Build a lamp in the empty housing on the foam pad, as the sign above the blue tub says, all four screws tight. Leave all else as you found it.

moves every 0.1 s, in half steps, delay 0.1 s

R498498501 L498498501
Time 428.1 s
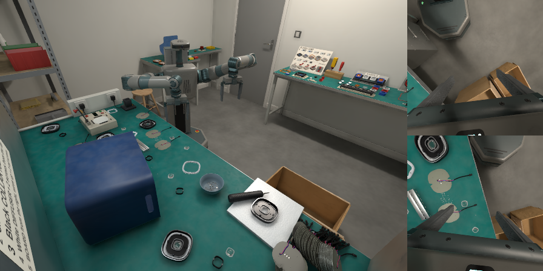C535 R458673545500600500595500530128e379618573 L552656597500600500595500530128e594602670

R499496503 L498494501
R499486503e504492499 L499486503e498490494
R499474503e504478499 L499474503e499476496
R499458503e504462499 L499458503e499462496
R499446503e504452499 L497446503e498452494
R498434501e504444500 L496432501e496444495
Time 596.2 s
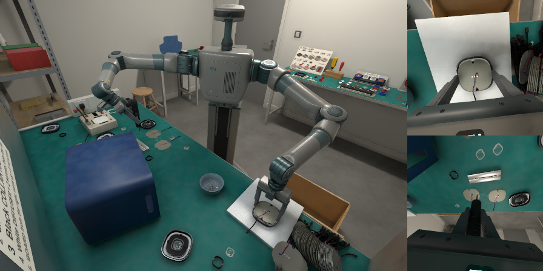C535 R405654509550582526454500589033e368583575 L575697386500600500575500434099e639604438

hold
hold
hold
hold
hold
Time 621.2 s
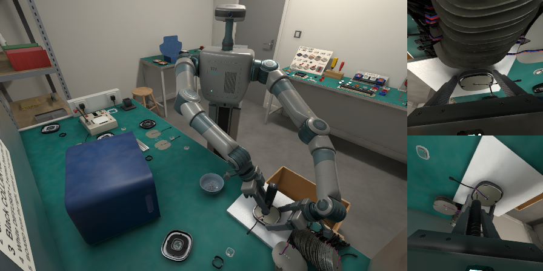C535 R570677377553583480538499593033e483595454 L582700381457582538433500426109e623617436

hold
R497502503
hold
hold
R497502503
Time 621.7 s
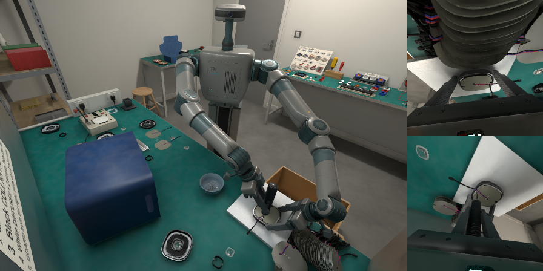C535 R570677377553582479538499593033e483595454 L582700381457582538433500426109e623617436

hold
R497502503
hold
R497502503
hold
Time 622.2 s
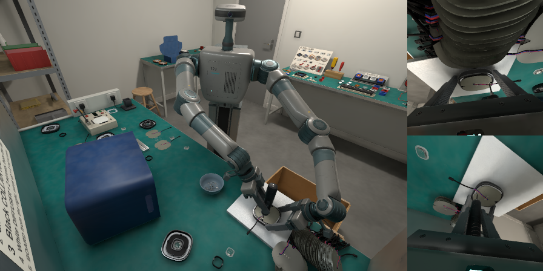C535 R570677377553582479538499593033e483595454 L582700381457582538433500426109e623617436

R499504503
R499504503498502501500
hold
hold
R499506503
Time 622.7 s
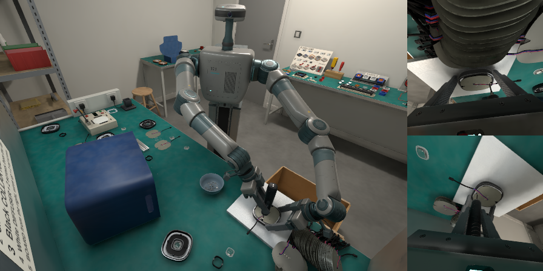C535 R570677377553582479538500593033e483595454 L582700381457582538433500426109e623617436

hold
hold
R497508503
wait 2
R499494503
R497476503
R492448507
R481422518500498500500
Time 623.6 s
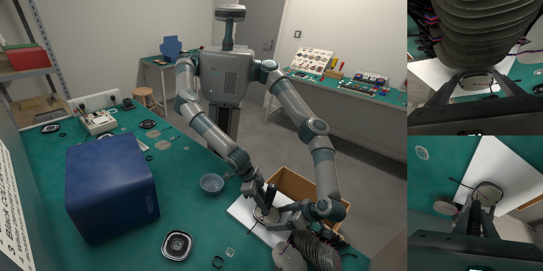C535 R570677377553582479538500593033e482595454 L582700380457582538433500426109e623618436

R451406539500492500500
R422402564500486500500
R399400581500484500500
R389400590502482499500
R386400593502482499500
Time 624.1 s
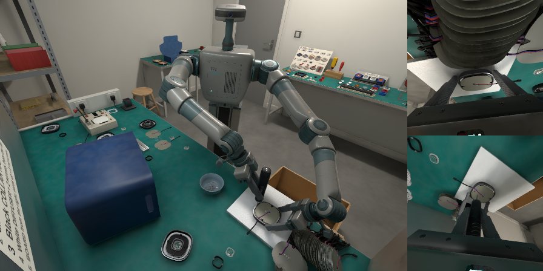C535 R560661385553582480534501594033e465577454 L582700380457582538433500426109e623617436

R386400593502480499500
R385402595500480500500
R385402595500480500500
R385404595502482499500
R383406594503480501500
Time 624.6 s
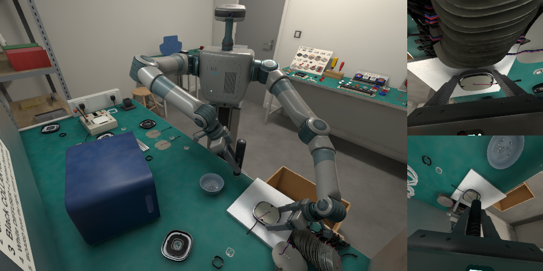C535 R538642403555582487522501598033e436561462 L582700381457582538433500426109e623617436

R380416598503480501500
R376428599502480499500
R370448606502480499500
R366464607500478500500
R363480611500478500500
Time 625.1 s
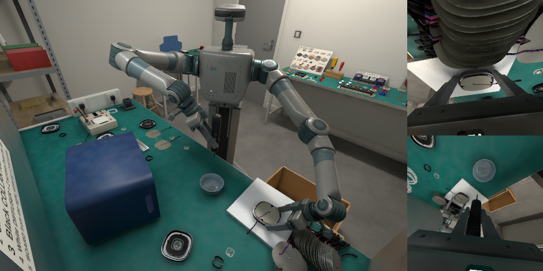C535 R514626422556583494509501600033e411553479 L582700381457582538433500425109e623618436

R363490609500476500500
R363496609502478499500
R363498609503478501500
R362500611503478501500
R362506611501476502500
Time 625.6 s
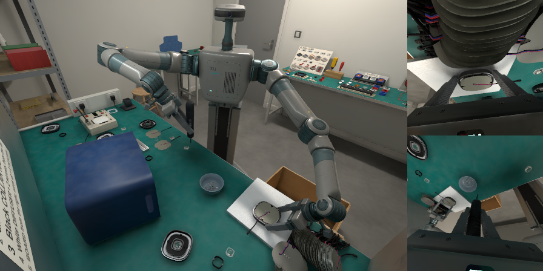C535 R486624444556583503494501600033e388558501 L582700381457582538433500425109e623618436

R363518611500478500500
R366534607502478499500
R371552603502480499500
R376568599503480501500
R381580595501480502500e466552604
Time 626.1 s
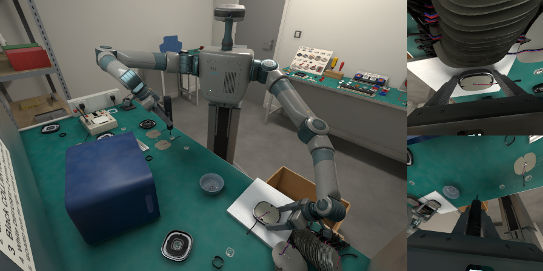C535 R462628463555583510481501598033e373567527 L582700381457582538433500425109e623618436

R383588594501480502500e474544601
R383590594501482502500
R385592594501482502500
R385592594501482502500
R386592593501482502500
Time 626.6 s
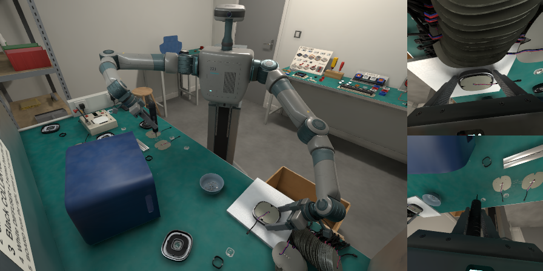C535 R436646483553583518467501595033e367577550 L582700381457582538433500426109e623618436

R386592591501482502500
R389590590501482502500
R409586575501484502500
R434580556
R461566533501494502500
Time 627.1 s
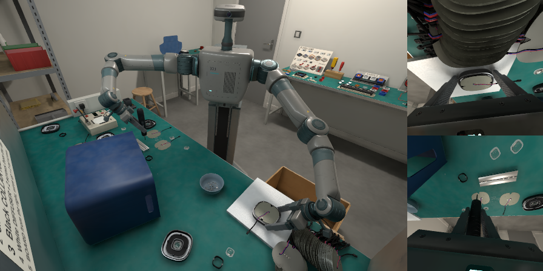C535 R413665501551583524456501590033e367584566 L582700381457582538433500426109e623618435

R483552516
R494530507
R499514503
hold
hold
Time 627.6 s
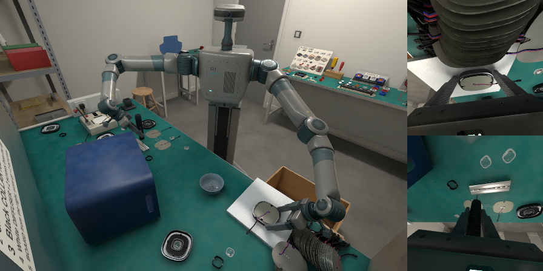C535 R408676505550583525454500589033e367586566 L581700381457582538433500426109e622618435

hold
R503496501
hold
R504496500
R506496500
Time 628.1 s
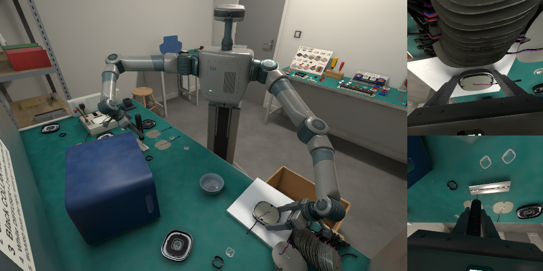C535 R408676505549583525454500589033e367586566 L581700381457582538433500426109e623618435

hold
hold
hold
hold
hold
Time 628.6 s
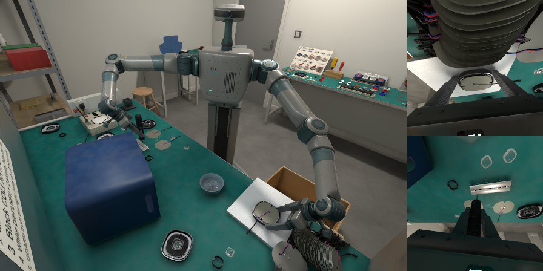C535 R409676505549583525454500589033e367586566 L581700381457582538433500426109e623618435

hold
hold
R503512501501498497500
R503526501
R503532501e499502475
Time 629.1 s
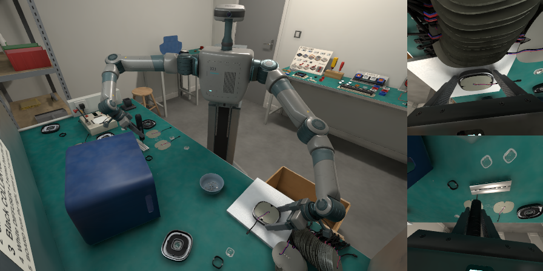C535 R409676505550583526454500589033e367586565 L582700381457582538433500426109e623618435

R501530502e499500477
R501522502
R501514502
R501506502
hold
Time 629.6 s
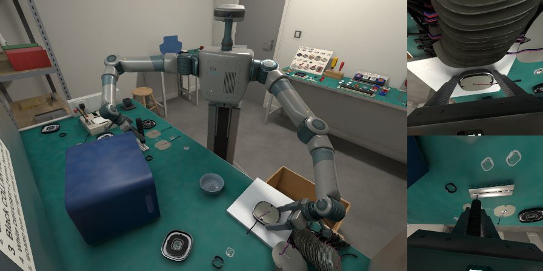C535 R409682505550582526453500588033e367586562 L582700381457582538433500426109e623618436

hold
hold
R501492504
R501478504
R505454507
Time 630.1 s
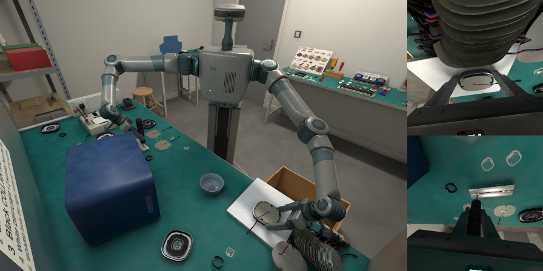C535 R409682505550582526453500588033e367586562 L582700381457582538433500426109e623618435

R516432507
R550420501500504500500
R588420488502506499500
R626434475502510499500
R649448462501512497500
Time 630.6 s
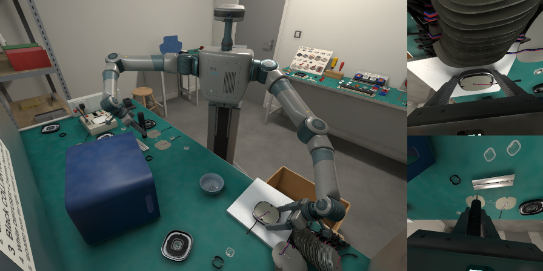C535 R415671505550583525455500589033e367585566 L581700381457582538433500426109e623618435

R660458458499514498500e500486418
R665462455499514498500e507482400
R667464455499514498500e508480387
R668464456499514498500e519482370
R667464455499514498500e526480360
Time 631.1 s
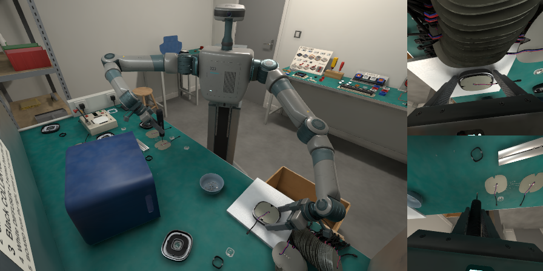C535 R446662496552583521462500593033e367582550 L582700381457582538433500425109e622618435

R666464453499514496500e537480351
R665468449499514496500e549478343
R665472445499516496500e562478337
R662478435499516498500e577476331
R659482428499516498500e596478330
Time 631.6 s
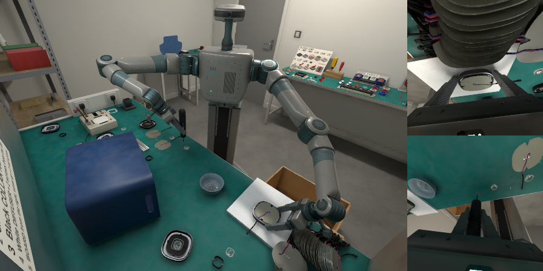C535 R475657487553583517470500596033e375577520 L582700381457582538433500426109e623618436

R657488418499516498500e607484337
R654492412499516496500e618486347
R651496409499516496500e621490361
R650496407499516498500e630492373
R648498406499516498500 Le489500494
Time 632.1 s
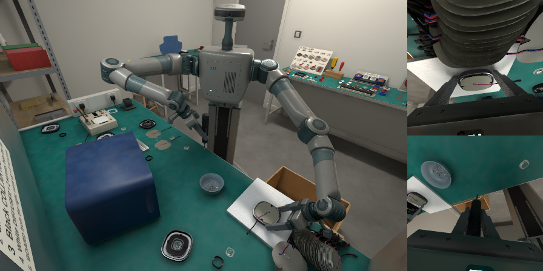C535 R509654469555583511482499598033e395573488 L582700381457582538433500426109e622617436

R647498404497518499500
R645500399497518499500
R639506395497518499500
R631514387497518499500
R624520379497518497500
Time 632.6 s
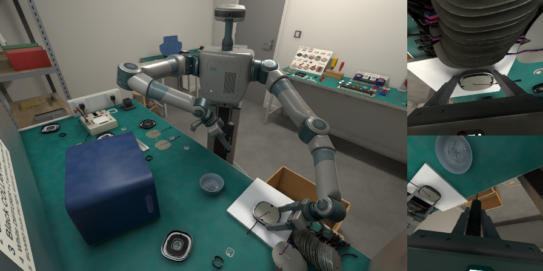C535 R538655450556583505493499600033e423572467 L582700381457582538433500426109e623617435

R617526373497516497500
R610530370497516499500
R606532367497518499500
R605532365497518499500
R605534365497518499500
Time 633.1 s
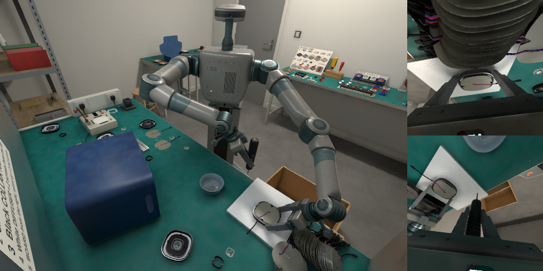C535 R562661424556583499504499600033e448581456 L582700381457582538433500426109e623617435

R602532368497518499500
R589528384497516499500
R573524404496514500500
R549524433
R524524458
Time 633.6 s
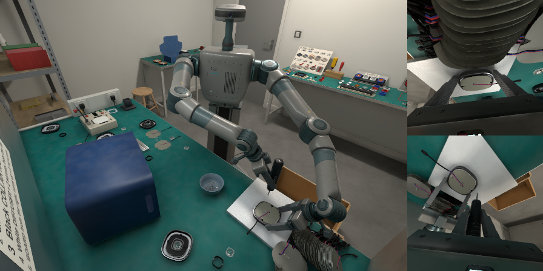C535 R582667400556583493514499599033e477592454 L582700381457582538433500426109e623617435

R508518477497504499500
hold
hold
hold
hold
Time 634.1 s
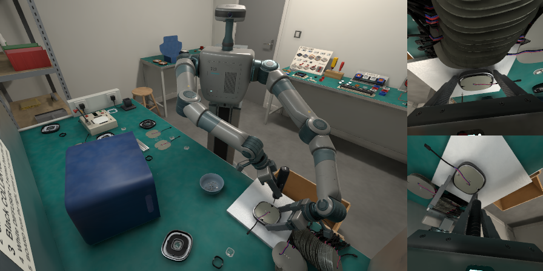C535 R585671394556582490517500599033e484596454 L582700381457582538433500426109e623617435

hold
hold
R495496504
R493496505
hold
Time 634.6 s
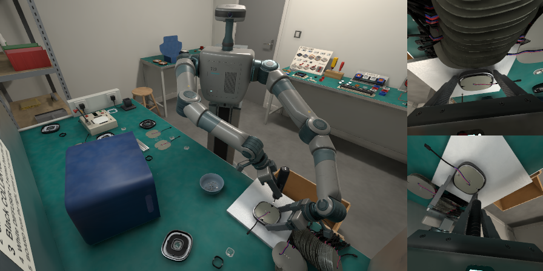C535 R586671394556582490517500599033e484596455 L582700381457582538433500426109e623617435

hold
hold
hold
hold
hold
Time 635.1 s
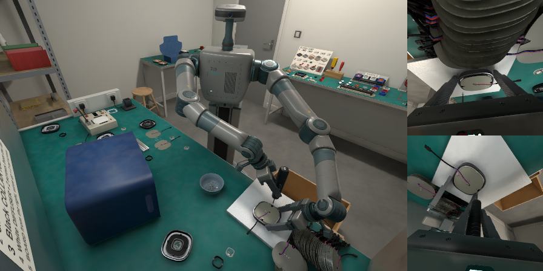C535 R585671394556582490517500599033e483596454 L582700381457582538433500426109e623617435

hold
hold
hold
hold
hold
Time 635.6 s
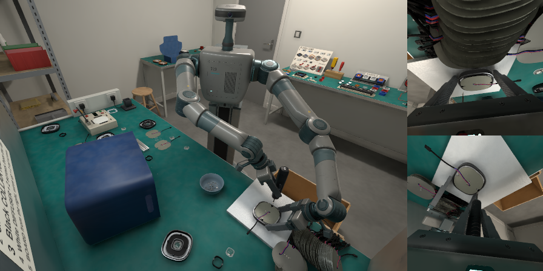C535 R585671394556582490517500599033e483596454 L582700381457582538433500426109e623617435

hold
hold
hold
hold
hold
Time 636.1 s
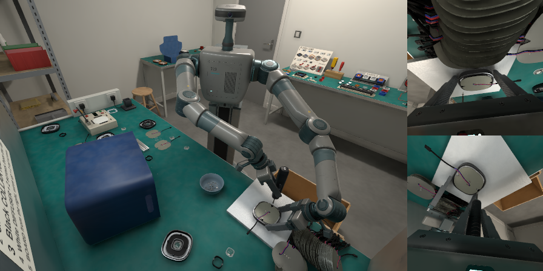C535 R585671394556582490517500599033e483596454 L582700381457582538433500426109e623617435

hold
hold
hold
hold
hold
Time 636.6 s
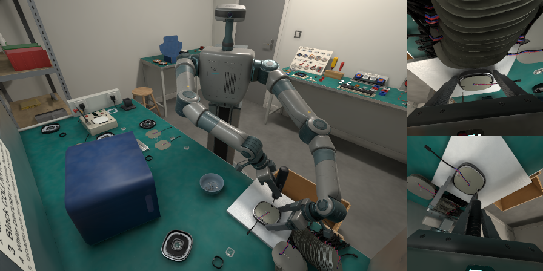C535 R585671394556582490517500599033e483596454 L582700381457582538433500426109e623617435

hold
hold
hold
hold
hold
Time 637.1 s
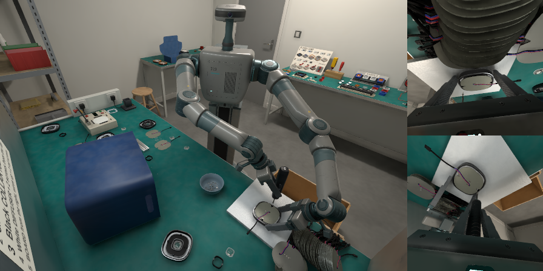C535 R585671394556582490517500599033e483596454 L582700381457582538433500426109e623617435

hold
hold
hold
hold
hold
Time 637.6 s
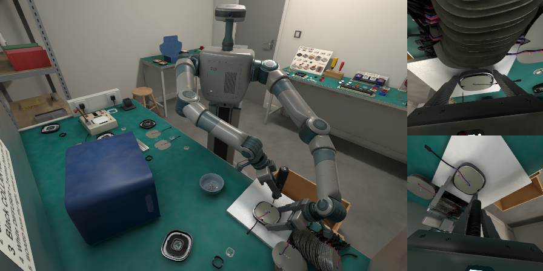C535 R585671394556582490517500599033e483596454 L582700381457582538433500426109e623617435

hold
hold
hold
hold
hold
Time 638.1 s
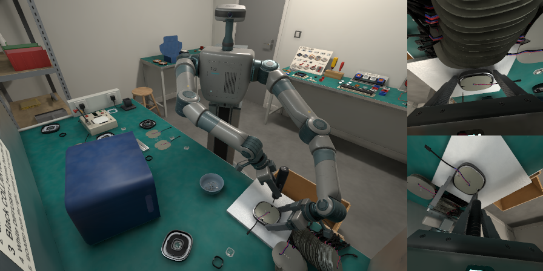C535 R585671394556582490517500599033e483596454 L582700381457582538433500426109e623617435

hold
hold
hold
hold
hold
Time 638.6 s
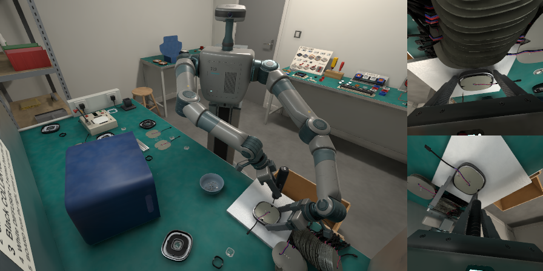C535 R585671394556582490517500599033e483596454 L582700381457582538433500426109e623617435

hold
hold
hold
hold
hold
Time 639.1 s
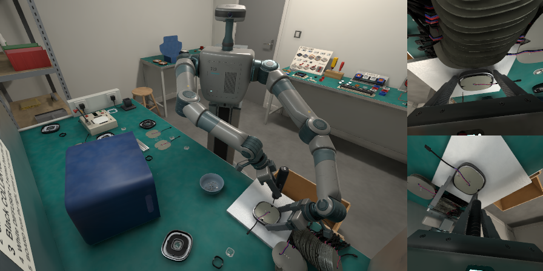C535 R585671394556582490517500599033e483596454 L582700381457582538433500426109e623617435

hold
hold
hold
hold
hold
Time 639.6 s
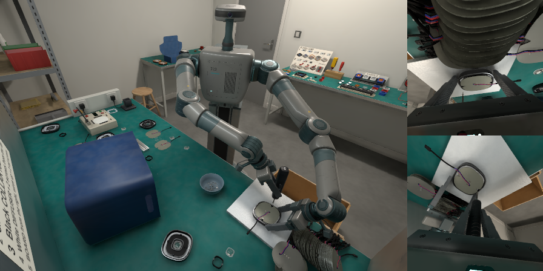C535 R585671394556582490517500599033e483596454 L582700381457582538433500426109e623617435

hold
hold
hold
hold
hold
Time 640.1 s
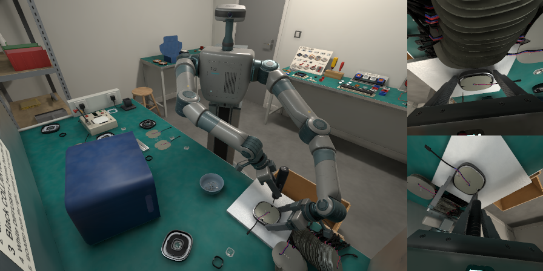C535 R585671394556582490517500599033e483596454 L582700381457582538433500426109e623617435

hold
hold
hold
hold
hold
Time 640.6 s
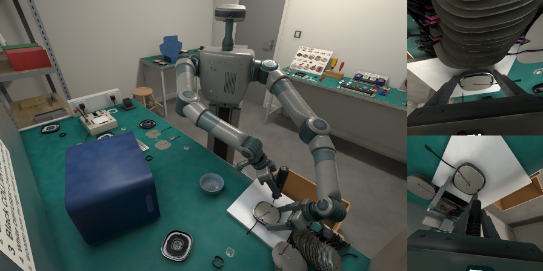C535 R585671394556582490517500599033e483596454 L582700381457582538433500426109e623617435

hold
hold
hold
hold
hold
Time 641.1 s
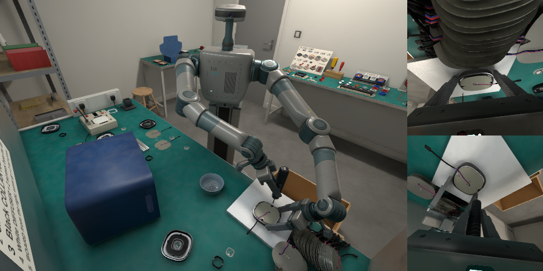C535 R585671394556582490517500599033e483596454 L582700381457582538433500426109e623617435

hold
hold
hold
R497498503
R496508501
